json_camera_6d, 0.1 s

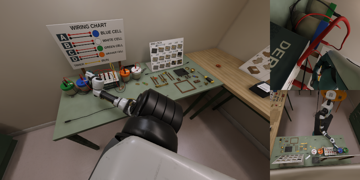R -364 -144 805, 0 -56 83, -100 -1 -1, 0, tips 17 38 107, 19 50 107, 7 44 68, -10 40 61, -21 40 55. Base. Head -68 50. Camera 658, 1 -64 -77
{"arm": {"position": [-0.364, -0.144, 0.805], "rotation": [-0.012, 0.828, 0.560, -1.000, -0.007, -0.011], "gripper": 0.000, "thumb": [0.017, 0.038, 0.107], "index": [0.019, 0.050, 0.107], "middle": [0.007, 0.044, 0.068], "ring": [-0.010, 0.040, 0.061], "little": [-0.021, 0.040, 0.055]}, "base": [0.000, 0.000, 0.000], "head": [-1.189, 0.871]}

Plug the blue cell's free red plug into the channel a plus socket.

{"arm": {"position": [-0.364, -0.146, 0.806], "rotation": [-0.003, 0.830, 0.557, -1.000, -0.004, 0.000], "gripper": 0.000, "thumb": [0.022, 0.066, 0.084], "index": [0.026, 0.025, 0.082], "middle": [0.007, 0.044, 0.066], "ring": [-0.010, 0.041, 0.058], "little": [-0.021, 0.040, 0.053]}, "base": [0.000, 0.000, 0.000], "head": [-1.189, 0.871]}
